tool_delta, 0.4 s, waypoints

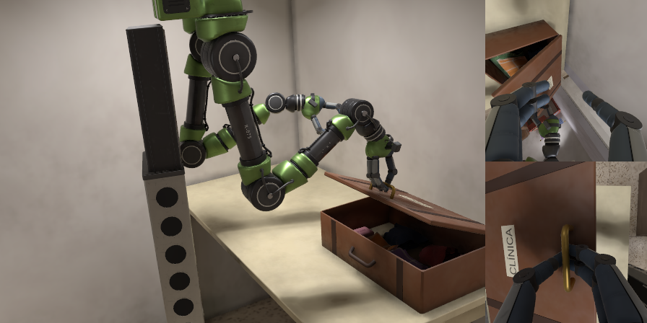R 362 543 1309, 3 96 -28, -88 -11 -47, 0, tips 0 -5 143, 12 4 146, -12 0 144. L 294 436 1624, 71 60 -37, 70 -63 33, 50, tips 0 34 145, 12 -33 147, -12 -32 146. Base. Camera 815, -3 31 95, 100 9 0

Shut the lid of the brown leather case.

R487519539502500500501t500516491i500487494m500490495 L500500499501500499500i500500499m500500500 B500500500
